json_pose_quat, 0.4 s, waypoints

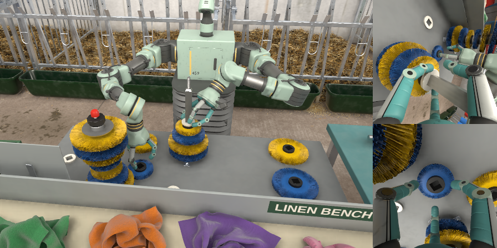R 599 -223 69, 0 0 -100, -99 14 0, 74, tips 0 -45 147, 39 22 146, -39 23 147. L 497 -25 187, 51 -53 -67, 70 -19 69, 52, tips 0 28 146, 9 -6 148, -54 -31 148. Base. Camera 1411 49 807, -82 -9 -57, -11 99 0
{"right": {"position": [0.599, -0.223, 0.069], "rotation": [0.001, 0.655, -0.755, -0.001], "gripper": 0.074, "thumb": [0.000, -0.045, 0.147], "index": [0.039, 0.022, 0.146], "middle": [-0.039, 0.023, 0.147]}, "left": {"position": [0.497, -0.025, 0.187], "rotation": [0.397, 0.768, 0.497, 0.078], "gripper": 0.052, "thumb": [0.000, 0.028, 0.146], "index": [0.009, -0.006, 0.148], "middle": [-0.054, -0.031, 0.148]}, "base": [0.000, 0.000, 0.000]}

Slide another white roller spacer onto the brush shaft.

{"right": {"index": [0.039, 0.022, 0.147]}, "left": {"rotation": [0.396, 0.768, 0.497, 0.078], "index": [0.007, -0.002, 0.146], "middle": [-0.057, -0.033, 0.147]}}
